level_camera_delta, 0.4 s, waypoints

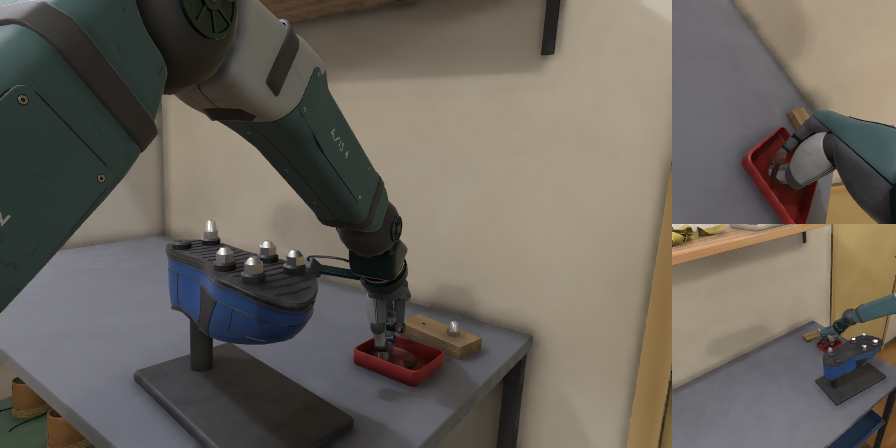R 88 306 665, 5 100 -2, 42 0 91, 6, tips 15 32 124, 15 60 126, 7 45 63. Base. Camera 328, 1 17 98, 100 -4 0

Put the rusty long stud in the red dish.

R500500500500499500502t500498500i500502500m500500500 B500500500
